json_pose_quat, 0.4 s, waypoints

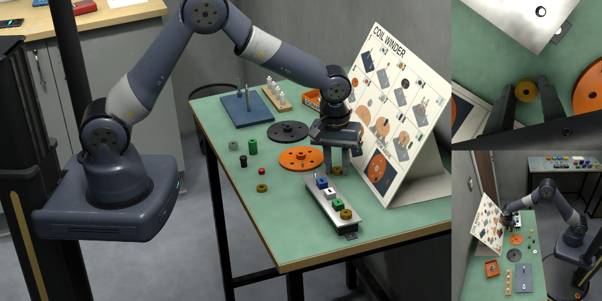R 569 116 15, 1 0 -100, -98 19 -1, 29. Base. Camera 694 -1389 968, -22 84 -50, 98 19 -10
{"arm": {"position": [0.569, 0.116, 0.015], "rotation": [0.001, -0.638, 0.770, -0.004], "gripper": 0.029}, "base": [0.000, 0.000, 0.000]}

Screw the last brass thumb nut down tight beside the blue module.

{"arm": {"position": [0.569, 0.116, 0.019], "gripper": 0.000}}
